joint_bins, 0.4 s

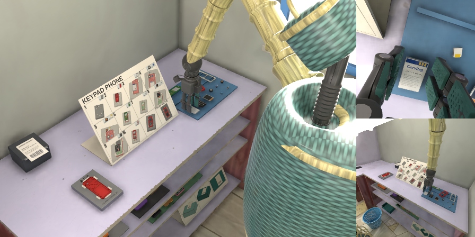R joints 130 40 -17 103 -32 -19 7, 572 -628 41, 0 -1 -100, -33 -94 1, 44. Torso joints 742. Camera 111 826 1264, 26 -71 -65, -94 -35 1

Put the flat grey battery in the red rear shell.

125 128 129 127 128 129 128 99 128
